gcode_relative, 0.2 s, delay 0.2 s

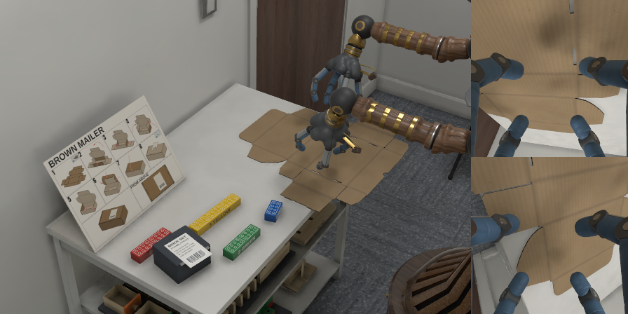R 658 80 84, -2 52 -85, 66 65 38, 96, tips 0 -61 179, 55 0 179, 0 55 179, -55 0 179. L 503 304 79, 40 -16 -90, -65 64 -41, 96, tips 0 61 179, 55 0 179, 0 -55 179, -55 0 179. Base. Camera -700 1735 1445, 60 -53 -60, -67 -74 -1

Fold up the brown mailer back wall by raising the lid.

T1 G91 G1 X6.4 Y-2.3 Z0.4 A2.1 B4.7 C-4.2 S61.2
T1 M100 (thumb) 0.0 7.3 -2.1
T1 M100 (index) -9.6 0.0 -3.1
T1 M100 (middle) 0.0 -9.6 -3.1
T1 M100 (ring) 9.6 0.0 -3.1
T2 G91 G1 X-18.3 Y-18.9 Z-0.6 A2.0 B-1.6 C1.7 S68.3
T2 M100 (thumb) 0.0 -0.5 -1.0
T2 M100 (index) -6.6 0.0 -1.5
T2 M100 (middle) 0.0 6.6 -1.5
T2 M100 (ring) 6.5 0.0 -1.5
